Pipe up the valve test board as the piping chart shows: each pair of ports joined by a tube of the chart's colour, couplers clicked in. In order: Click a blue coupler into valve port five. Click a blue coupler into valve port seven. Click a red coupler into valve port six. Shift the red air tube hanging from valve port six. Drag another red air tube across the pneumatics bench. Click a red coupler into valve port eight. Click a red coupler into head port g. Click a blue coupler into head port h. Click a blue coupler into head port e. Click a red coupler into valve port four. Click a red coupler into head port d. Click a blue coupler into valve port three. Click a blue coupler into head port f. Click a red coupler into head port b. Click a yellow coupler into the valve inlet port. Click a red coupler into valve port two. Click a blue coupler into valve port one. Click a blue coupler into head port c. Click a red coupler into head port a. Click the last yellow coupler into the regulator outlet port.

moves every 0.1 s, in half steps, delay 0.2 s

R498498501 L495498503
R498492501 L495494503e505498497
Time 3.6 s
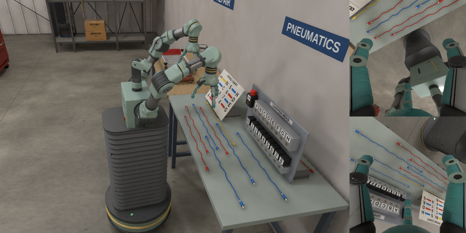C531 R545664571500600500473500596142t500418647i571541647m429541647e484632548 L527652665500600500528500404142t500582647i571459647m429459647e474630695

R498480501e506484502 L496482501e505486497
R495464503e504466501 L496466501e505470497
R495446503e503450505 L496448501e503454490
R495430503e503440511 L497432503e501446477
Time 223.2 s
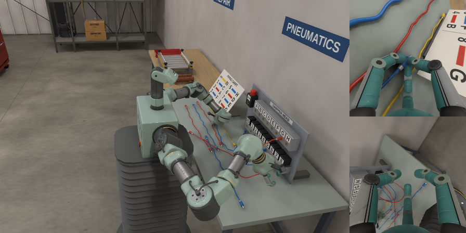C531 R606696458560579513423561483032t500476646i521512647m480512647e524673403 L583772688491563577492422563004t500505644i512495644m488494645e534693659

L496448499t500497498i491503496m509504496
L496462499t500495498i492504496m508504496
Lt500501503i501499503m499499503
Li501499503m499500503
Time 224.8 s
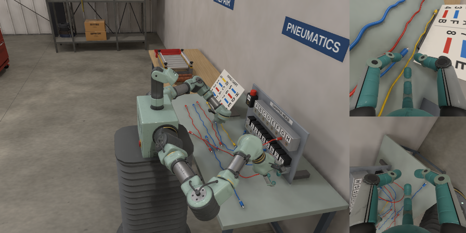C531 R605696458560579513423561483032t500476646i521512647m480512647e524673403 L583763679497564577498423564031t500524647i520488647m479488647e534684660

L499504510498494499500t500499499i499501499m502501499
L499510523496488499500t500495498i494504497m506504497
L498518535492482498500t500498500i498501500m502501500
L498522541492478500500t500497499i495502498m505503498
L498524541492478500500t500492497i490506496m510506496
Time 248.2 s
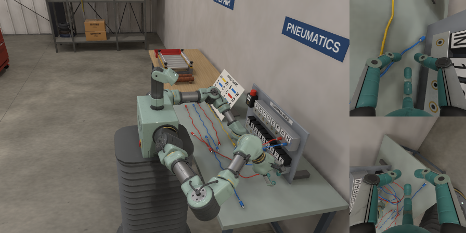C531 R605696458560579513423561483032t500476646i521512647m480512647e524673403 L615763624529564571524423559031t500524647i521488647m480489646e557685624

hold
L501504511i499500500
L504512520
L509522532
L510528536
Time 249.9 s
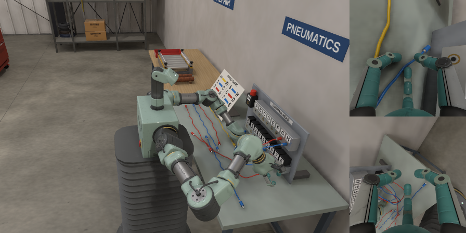C531 R605696458560579513423561483032t500476646i521512647m480512647e524673403 L616772639529563572523423559030t500524647i520488647m480489646e553693633

L481498549m500500501
L482498547
L483498543
L486498533m501499500
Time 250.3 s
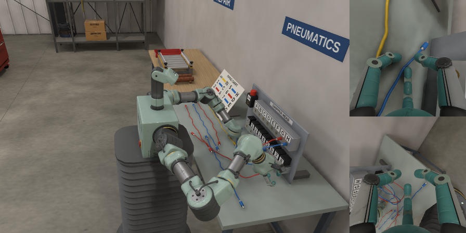C531 R605696458560579513423561483032t500476646i521512647m480512647e524673403 L613772648529563572523423559031t500524647i520488647m480489647e550692639

L489498522
hold
hold
L497498503
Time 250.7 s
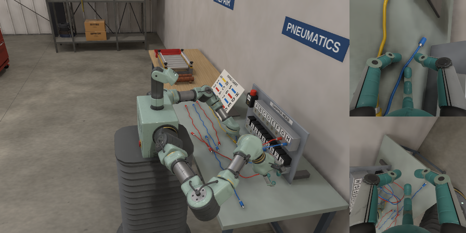C531 R605696458560579513423561483032t500476646i521512647m480512647e524673403 L612772652529564572523423559030t500524647i520488647m480489647e548692642

hold
Lm500499500
hold
L499498504i501500500m499499500
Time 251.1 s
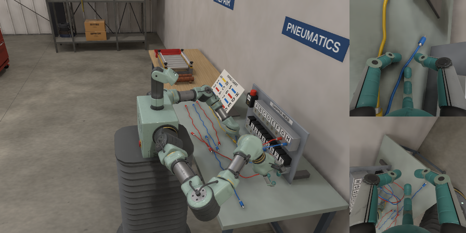C531 R605696458560579513423561483032t500476646i521512647m480512647e524673403 L612772652529563572523423559030t500524647i520488647m480488647e548692642

L508496509500502500500
L518494518500504500500
L528492531500506500500
L532492545500506500500
L529492557
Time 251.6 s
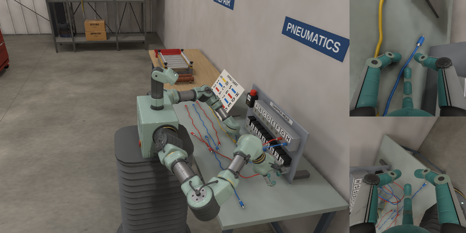C531 R605696458560579513423561483032t500476646i521512647m480512647e524673403 L614772654530563571524423559031t500524647i521488647m479488647e548692642

L523494563
L517496568
L515496567
L511498562
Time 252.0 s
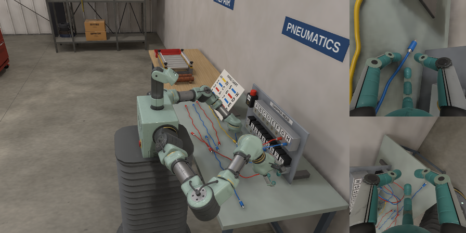C531 R605696458560579513423561483032t500476646i521512647m480512647e524673403 L619771663531564571526423558032t500524647i521488647m479488647e546694644

L510500551
L505500533
hold
hold
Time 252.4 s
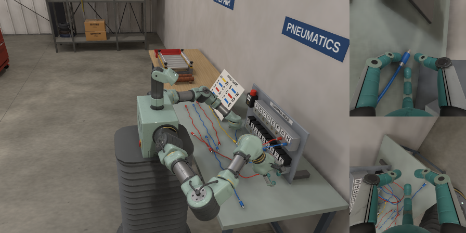C531 R605696458560579513423561483032t500476646i521512647m480512647e524673403 L621771672531564571526423558032t500524647i521488647m479488647e545696646

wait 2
L497498503500498500500
L497500503500496500500i499500500
L497504503t500496499i494503498m505503498
L498508501t500497500i497502500m503502500
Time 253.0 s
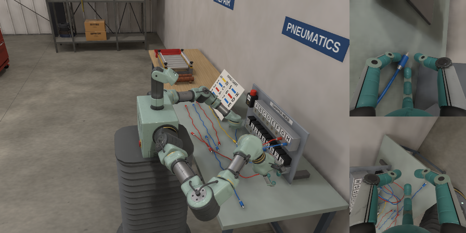C531 R605696458560579513423561483032t500476646i521512647m480512647e524673403 L621771673531563571525423558032t500524647i521488647m479488647e545696646

L498510501t500498499i497502499m503502499
L496510499t500493497i491505496m509505496
L496506501t500499499i498501499m502501499
Lt500495499i493504497m507504498
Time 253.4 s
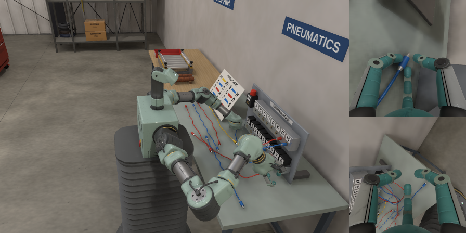C531 R605696458560579513423561483032t500476646i521512647m480512647e524673403 L621773673530563571525423558020t500519645i515491645m484491645e545697645

Lt500491497i487507493m512506494
Lt500492497
Lt500494497i487505493m513505493
L498496501i485505492m514505492
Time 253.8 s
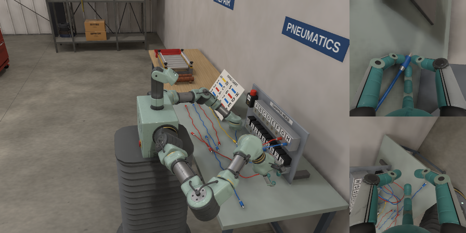C531 R605696458560579513423561483032t500476646i521512647m480512647e524673403 L621774673530563571525423558011t500511643i513496644m486495644e545698645

L498488501t500496498
L496478501
L486470498i485504492m514504493
L472464496
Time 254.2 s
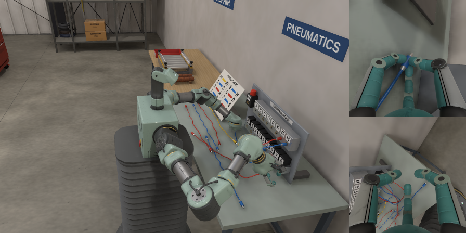C531 R605696458560579513423561483032t500476646i521512647m480512647e524673403 L621773673530563571525423558010t500511642i513496644m486496643e545697645

L454458492
L442454491
L450464491
L468478495
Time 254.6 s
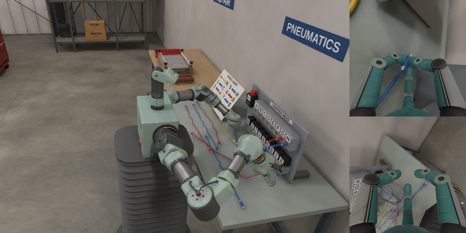C531 R605696458560579513423561483032t500476646i521512647m480512647e524673403 L617768672530563571525423558010t500511642i513496644m486496643e542690650

Lm514503493
Li485503492
hold
hold
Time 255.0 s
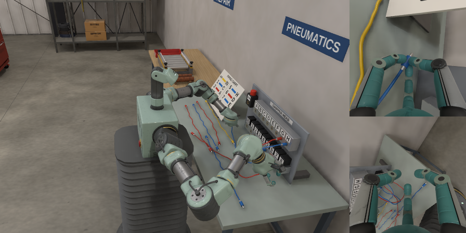C531 R605696458560579513423561483032t500476646i521512647m480512647e524673403 L612765671530563571525423558010t500510642i513496644m486495643e541688653

Lt500497499m515503493
hold
hold
Li484503492
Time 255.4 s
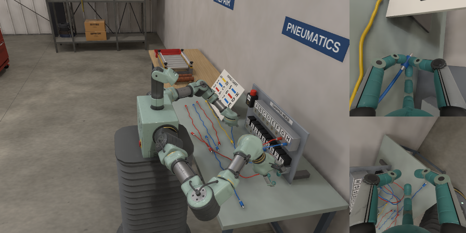C531 R605696458560579513423561483032t500476646i521512647m480512647e524673403 L612765671530563571525423558010t500510642i513496644m487495644e541687653

hold
hold
hold
hold
hold
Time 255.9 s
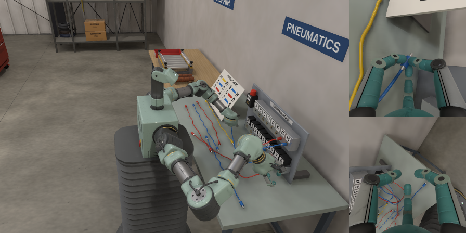C531 R605696458560579513423561483032t500476646i521512647m480512647e524673403 L612765671530563571525423558009t500510642i513496644m486495644e541688653

hold
hold
hold
Li484503491
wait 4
Lm516503492
hold
Li483503491
hold
Lt500498499
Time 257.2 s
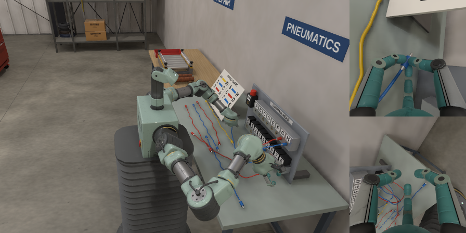C531 R605696458560579513423561483032t500476646i521512647m480512647e524673403 L612765671530563571525423558009t500510642i513496644m487494644e541688653

Li483502491
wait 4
Lm516503492
Lt500499499
hold
hold
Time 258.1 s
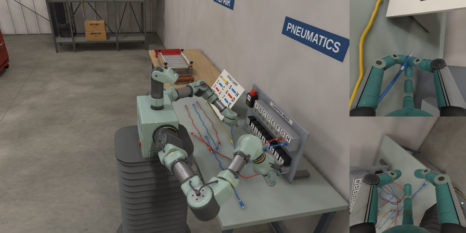C531 R605696458560579513423561483032t500476646i521512647m480512647e524673403 L612765671530563571525423558009t500510642i513495644m486494644e541688653

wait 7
Li482502491
Lt500499500
Lm517503492
hold
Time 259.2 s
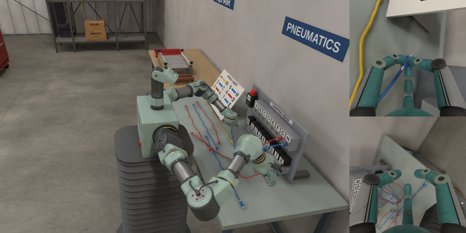C531 R605696458560579513423561483032t500476646i521512647m480512647e524673403 L612765671530563571525423558010t500510642i513495644m486495644e541688653

hold
Li482503490
hold
hold
hold
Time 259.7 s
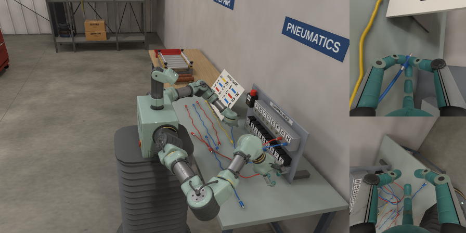C531 R605696458560579513423561483032t500476646i521512647m480512647e524673403 L612765671530563571525423558010t500510642i513495644m486494644e541688653

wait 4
L497474497m517502491e506480495
L496450486498502501500
L494424457491508503500
L491412426483514507500
L488408400478522510500t499500500
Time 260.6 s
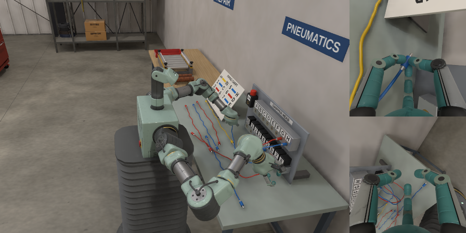C531 R605696458560579513423561483032t500476646i521512647m480512647e524673403 L612759669530564570526423559010t500510642i513495644m487494644e540682653

L488410388475526513500
L488416381474530515500
L488418379474532517500
L489420378474536517500
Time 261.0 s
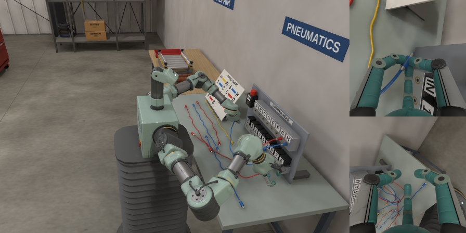C531 R605696458560579513423561483032t500476646i521512647m480512647e524673403 L611746652534574558538433564010t500510642i513495644m487494644e538671655

L487420377476538518500
L487422377481540515500
L487422377486540512500
L487422377491540508500
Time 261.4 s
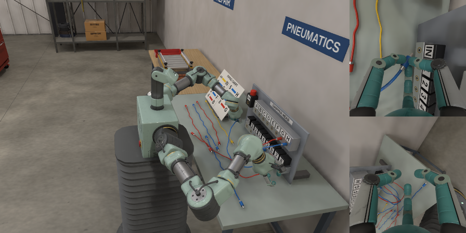C531 R605696458560579513423561483032t500476646i521512647m480512647e524673403 L609734632537584540556446562010t500510642i513495644m487494644e538662653

L487422377496540505500e515446457
L487422377502542499500e517444451
L485422376507540492500e516444446
L486424375509540484500m518503491e517450444
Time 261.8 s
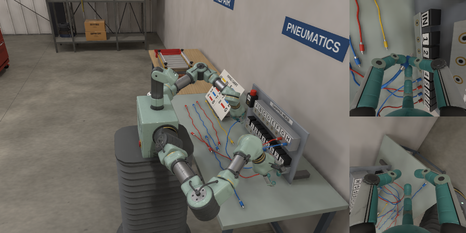C531 R605696458560579513423561483032t500476646i521512647m480512647e524673403 L608721609543586529572449547010t500510642i513495644m487494644e539654647

L486424375510538480500e516450440
L489428376510538474500e515450436
L500432377511536472500e519458430
L525454390510536467500e526482435
